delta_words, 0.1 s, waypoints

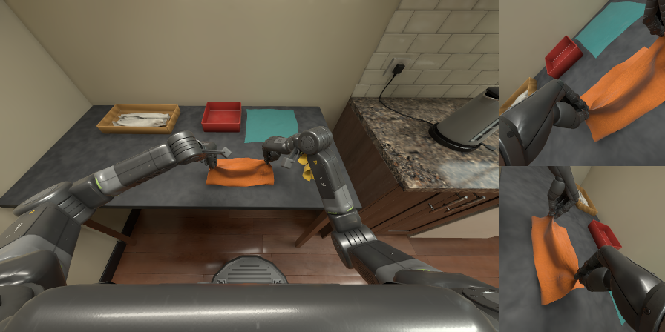R 74 503 406, -10 99 8, -75 -13 64, 0, tips 8 47 122, 21 46 124, 1 54 127, -13 47 122, -28 49 109. L -141 514 397, 0 100 -2, -10 -2 -99, 0, tips 16 -39 124, 22 -51 126, 4 -47 125, -13 -47 122, -28 -49 109. Base. Head 0 53. Camera 593, 0 80 60, 100 0 0

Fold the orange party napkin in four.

R down 18 away 21 tipnear 1 tipright 1 open 1t512531482i498483491m505485492r500501500l500501501 L left 2 down 18 away 18 tipaway 1t504465481i497521490m501509495r500499500l500499500 B501500500
